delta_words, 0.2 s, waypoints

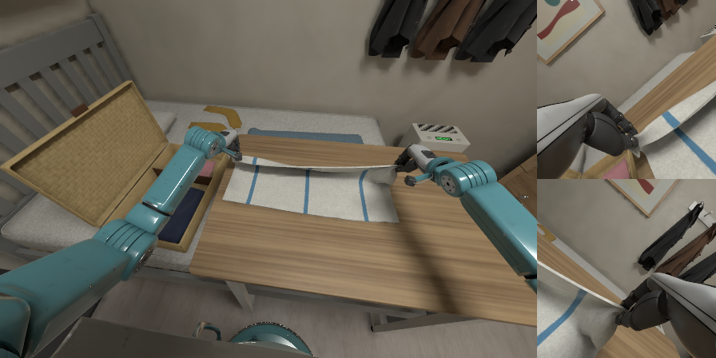R 423 471 446, -1 93 37, 15 -37 92, 0, tips 15 40 125, 21 52 126, 2 47 124. L -118 492 535, 9 97 22, -15 23 -96, 0, tips 15 -37 125, 22 -50 126, 3 -47 123. Base. Head 8 50. Camera 833, 0 77 64, 100 0 0

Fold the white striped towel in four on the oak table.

R left 3 down 1 near 19 tipnear 1t505539479i497472486m503490494 L left 2 down 1 near 14 tipaway 2 tipright 1t505461480i495527485m502507495 B500501500
